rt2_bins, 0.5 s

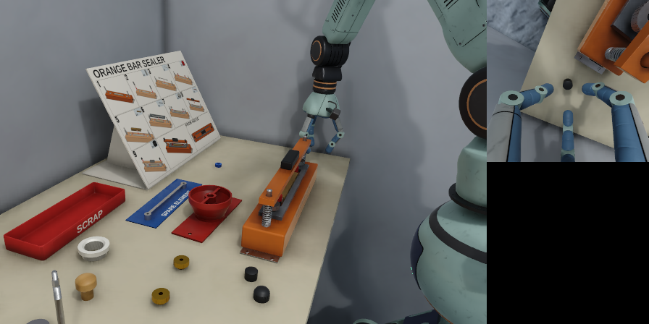R 344 -258 72, 0 0 -100, 99 16 0, 52, tips 0 -34 147, 30 17 147, -29 17 147. Base. Camera 51 748 437, 42 -82 -38, -88 -48 7

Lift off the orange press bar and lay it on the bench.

0 125 183 194 128 128 128 162 128 128 128 128 128 128 128 128 128 128 128 128
